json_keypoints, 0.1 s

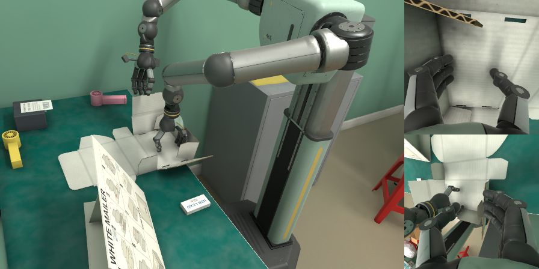R 524 -239 994, 13 44 -89, 26 -88 -39, 43, tips 0 -31 144, 23 30 147, 0 30 147, -23 30 147. L 449 -94 820, -1 0 -100, 98 20 -1, 70, tips 0 45 145, 23 -43 147, 0 -43 146, -23 -43 146. Base. Camera 771 906 1622, -34 -75 -57, -93 34 12
{"right": {"points": [508.6, -291.4, 1101.0, 515.8, -211.2, 1006.6, 532.5, -266.8, 981.8], "thumb": [0.0, -31.2, 144.4], "index": [23.0, 29.5, 146.5], "middle": [0.0, 29.5, 146.7], "ring": [-23.0, 29.9, 146.6]}, "left": {"points": [450.3, -93.7, 940.1, 493.5, -84.8, 819.8, 405.4, -102.4, 820.4], "thumb": [0.0, 45.0, 144.9], "index": [23.0, -42.6, 146.5], "middle": [0.0, -42.6, 146.5], "ring": [-23.0, -43.4, 146.4]}, "base": [0.0, 0.0, 0.000]}

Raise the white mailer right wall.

{"right": {"points": [571.2, -317.2, 1089.4, 565.2, -227.6, 1003.7, 579.6, -280.2, 971.3], "thumb": [0.0, -31.9, 144.4], "index": [23.0, 29.9, 146.5], "middle": [0.0, 29.9, 146.7], "ring": [-23.0, 29.6, 146.6]}, "left": {"points": [450.4, -93.2, 934.5, 495.2, -83.9, 814.3, 404.4, -102.0, 814.7], "thumb": [0.0, 46.5, 144.2], "index": [23.0, -42.8, 146.9], "middle": [0.0, -43.0, 147.5], "ring": [-23.0, -44.9, 146.5]}, "base": [0.1, 0.0, 0.000]}
